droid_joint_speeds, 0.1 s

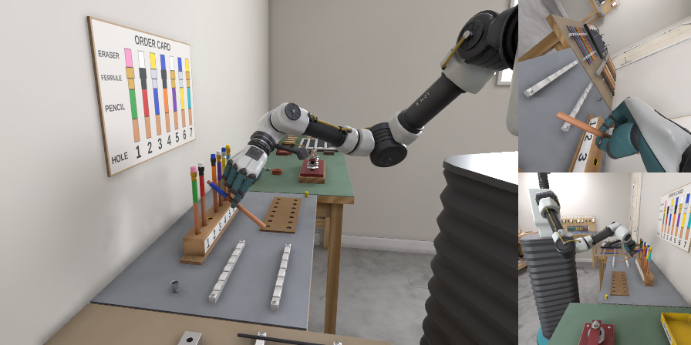R joints 11 40 102 72 -66 -68, 515 -326 984, 46 -1 -89, 36 92 18, 0, tips 15 35 125, 16 56 126, 6 44 68, -10 41 60, -21 40 54. Torso joints 439. Base. Camera 612 414 1254, -20 -95 -26, -98 21 -1

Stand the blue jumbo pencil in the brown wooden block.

[-0.18, -0.06, 0.28, -0.63, 0.41, 0.00, 1.00, 0.000, 0.000, 0.000, 0.000, 0.000, 0.000, 0.000, 0.000, 0.000, 0.001, 0.012, -0.012, 0.000, 0.000, 0.000, 0.000, 0.000, 0.000, 0.00]
